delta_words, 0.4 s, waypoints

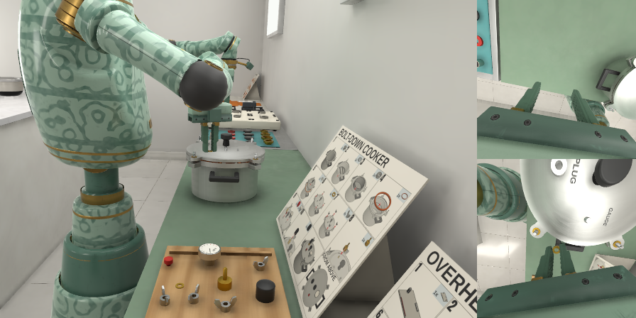R -70 247 998, 1 100 -1, 92 -1 40, 14. L -38 168 1453, 0 100 0, 2 0 -100, 60. Base. Camera 422, 1 27 96, 100 -4 0

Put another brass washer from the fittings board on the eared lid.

R left 34 up 22 away 159 tipaway 0 close 14 L right 0 tipaway 0 B500500500
